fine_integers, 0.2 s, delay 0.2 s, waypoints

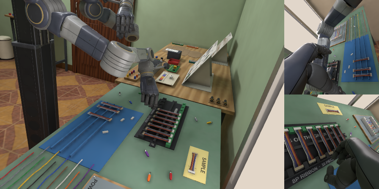R 478 -100 48, 1 -2 -100, 40 -92 2, 8, tips 18 31 106, 18 63 108, 6 43 75, -10 40 66, -21 39 60. L 288 23 318, 5 -26 -97, -18 95 -26, 96, tips 15 12 123, 21 -106 124, 4 -106 125, -13 -107 122, -28 -104 102. Base. Camera 489 -893 490, -6 90 -44, 98 13 12
47778,-10007,4755,30590,6353,103,760,1756,3072,10612,1783,6325,10753,631,4339,7453,-990,4003,6628,-2123,3898,5975,28763,2333,31848,-2879,30793,-4090,9600,1510,1201,12308,2107,-10567,12423,401,-10620,12530,-1250,-10689,12155,-2810,-10438,10221,0,0,0

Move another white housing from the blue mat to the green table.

40183,-16198,2940,26865,15950,187,736,1758,3150,10562,1779,6228,10701,628,4341,7481,-987,4008,6650,-2132,3903,6006,28718,2343,31874,-2979,30735,-4110,9600,1510,1201,12308,2107,-10567,12423,401,-10620,12530,-1250,-10689,12155,-2810,-10438,10221,-41,-4,2
